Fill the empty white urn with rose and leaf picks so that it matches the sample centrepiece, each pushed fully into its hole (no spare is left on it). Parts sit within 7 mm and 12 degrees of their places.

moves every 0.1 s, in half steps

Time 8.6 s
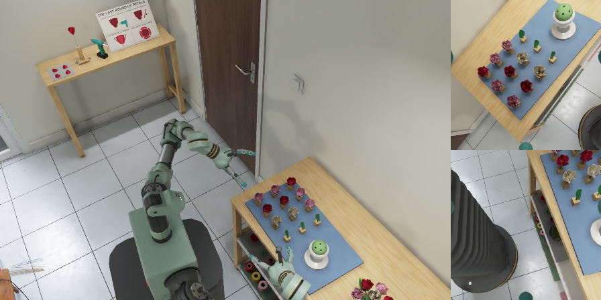C548 R528836412478568570591540490142t500418647i571541647m429541647e527839318 L503815506572569494505487401142t500582647i571459647m429459647e427809560

R498498499t500501500i499500500m501500500 L498498499
R498496499t500509500i492496500m508496500
R498494499t500512500i490494500m510494500
Rt500511500i491494500m509494500
Rt500508499i491495499m509495499
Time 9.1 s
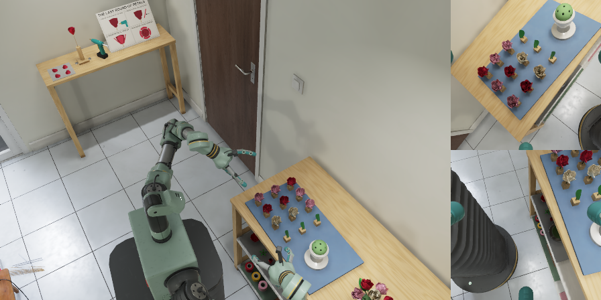C548 R528835412478568570591540490125t500430647i561535647m439535647e527839318 L503815506572569494505487401142t500582647i571459647m429459647e427809560

Rt500506500i491495500m509495500
Rt500505500i491495500m509495500
Rt500506500i490494500m510494500
Rt500507500i490494500m510494500
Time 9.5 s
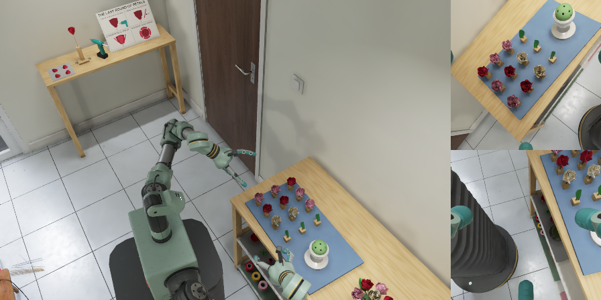C548 R528835412478568570591540490104t500437647i551529647m449529647e527839318 L503815506572569494505487401142t500582647i571459647m429459647e427809560

Rt500508500i490494500m510494500
Rt500508500i490494500m510494500
R496496499t500508500i490494500m510494500
R495496496t500508500i490494500m510494500
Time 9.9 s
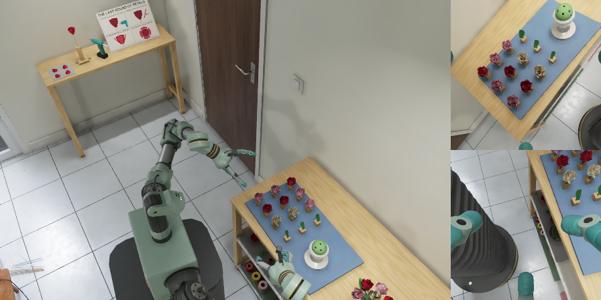C548 R528835412478568570591540490079t500447647i539522647m461522647e527839318 L503815506572569494505487401142t500582647i571459647m429459647e427809560

Rt500508500i489494500m511494500
Rt500511500i489494500m511494500
Rt500512500i489494500m511494500
Rt500512500i490494500m510494500
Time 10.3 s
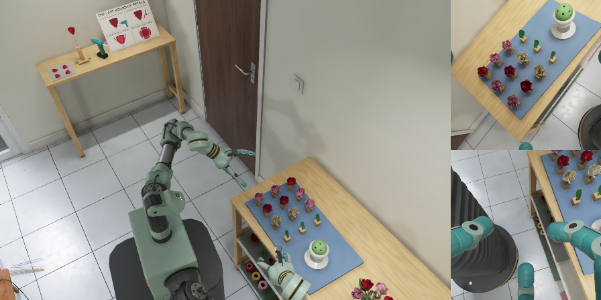C548 R528835412478568570591540490052t500459647i526515647m474515647e527839318 L503815506572569494505487401142t500582647i571459647m429459647e427809560

Rt500512500i495497500m505497500
Rt500512500i496498500m504498500
R498496499t500506500i498499499m502499499 L496496499
R498484499t500507497i489493495m511493495e503488503 L496484499e502490501
